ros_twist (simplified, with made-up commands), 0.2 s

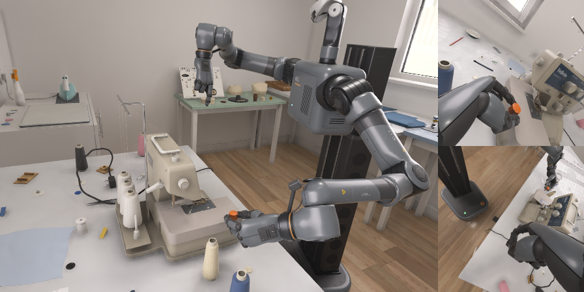R 520 -89 1073, 22 -52 -83, -16 82 -55, 0, tips 35 77 95, 30 110 121, 6 40 65, -13 38 60. L 462 457 858, 34 -87 -36, -88 -43 21, 7, tips 17 -29 123, 25 -61 126, 6 -45 64, -14 -43 57. Base. Camera 605 1051 1312, -14 -91 -38, -99 12 6

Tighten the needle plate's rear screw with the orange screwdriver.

right_twist: {linear: {x: 0.000, y: 0.000, z: 0.000}, angular: {x: 0.00, y: 0.00, z: 0.00}}
right_gripper: {position: 0.000}
right_thumb: {thumb_x: 0.000, thumb_y: 0.000, thumb_z: 0.000}
right_index: {index_x: 0.000, index_y: 0.000, index_z: 0.000}
right_middle: {middle_x: 0.000, middle_y: 0.000, middle_z: 0.000}
right_ring: {ring_x: 0.000, ring_y: 0.000, ring_z: 0.000}
left_twist: {linear: {x: -0.013, y: 0.017, z: -0.121}, angular: {x: 0.01, y: 0.01, z: -0.02}}
left_gripper: {position: 0.000}
left_thumb: {thumb_x: 0.000, thumb_y: 0.005, thumb_z: 0.000}
left_index: {index_x: 0.000, index_y: 0.000, index_z: 0.000}
left_middle: {middle_x: 0.000, middle_y: 0.000, middle_z: 0.000}
left_ring: {ring_x: 0.000, ring_y: 0.000, ring_z: 0.000}
cmd_vel: {linear: {x: 0.000, y: 0.000}, angular: {z: 0.00}}
